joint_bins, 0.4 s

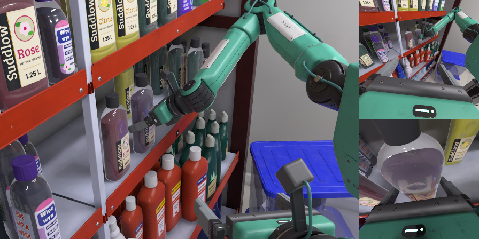R joints 26 105 -49 132 -158 67 106, 462 -598 1159, 60 -59 -53, -70 -72 1, 109. L joints 54 32 -25 112 -68 76 -35, 512 65 1364, -10 -95 -29, -98 14 -10, 110. Torso joints 786. Camera 745 417 1713, -33 -82 -47, -93 37 0

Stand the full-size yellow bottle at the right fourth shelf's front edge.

131 140 127 152 145 135 132 255 128 128 128 128 128 128 128 255 128
